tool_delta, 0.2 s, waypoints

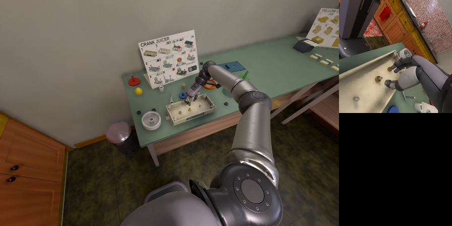R 128 541 458, 0 100 0, -80 0 -60, 31, tips 12 17 104, 20 61 105, 5 61 106, -8 34 56. Base. Head -22 55. Camera 633, 0 82 57, 100 0 0

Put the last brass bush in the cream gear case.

R500500500500500500501t500500500i500500500m500501500r500500500 B500500500 E500500
